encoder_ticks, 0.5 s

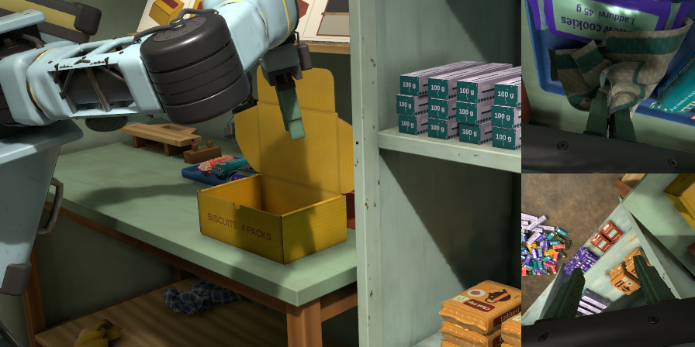R joints 123 67 -81 124 -86 101 -106, 414 -322 284, 16 -7 -98, 30 95 -1, 60. L joints 73 36 -45 76 40 -84 46, 639 351 53, 34 12 -93, -36 93 -1, 5. Torso joints 445. Base. Camera -43 -1342 521, 35 90 -26, 92 -38 -6
3445,2815,1122,3464,1070,3198,844,60,2873,2461,1535,2917,2508,1098,2570,5,445,0,0,2048

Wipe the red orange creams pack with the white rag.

3446,2815,1123,3464,1071,3198,845,60,2886,2474,1545,2940,2523,1063,2566,2,445,0,0,2048
